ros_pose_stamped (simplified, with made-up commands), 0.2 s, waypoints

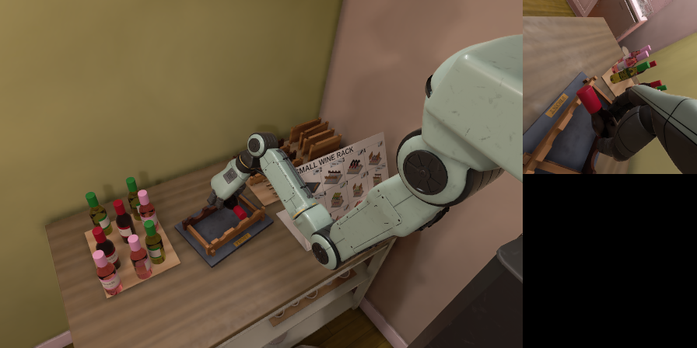R 586 159 140, 37 -12 -92, -16 97 -19, 39, tips 21 28 149, 31 86 150, 9 87 149, -13 52 68. Base. Camera -141 429 1012, 63 -34 -70, -42 -91 6
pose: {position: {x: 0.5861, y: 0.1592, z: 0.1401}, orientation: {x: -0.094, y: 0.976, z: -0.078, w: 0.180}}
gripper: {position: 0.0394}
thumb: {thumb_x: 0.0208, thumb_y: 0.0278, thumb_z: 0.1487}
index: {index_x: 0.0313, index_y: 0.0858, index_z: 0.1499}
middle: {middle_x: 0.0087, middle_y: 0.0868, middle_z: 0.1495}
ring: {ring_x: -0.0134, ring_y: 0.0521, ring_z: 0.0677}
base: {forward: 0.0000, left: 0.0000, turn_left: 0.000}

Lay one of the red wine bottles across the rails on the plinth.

pose: {position: {x: 0.5995, y: 0.1391, z: 0.1371}, orientation: {x: -0.139, y: 0.956, z: -0.113, w: 0.232}}
gripper: {position: 0.0245}
thumb: {thumb_x: 0.0240, thumb_y: 0.0619, thumb_z: 0.1375}
index: {index_x: 0.0285, index_y: 0.0685, index_z: 0.1458}
middle: {middle_x: 0.0078, middle_y: 0.0695, middle_z: 0.1437}
ring: {ring_x: -0.0133, ring_y: 0.0522, ring_z: 0.0677}
base: {forward: -0.0001, left: 0.0000, turn_left: 0.000}
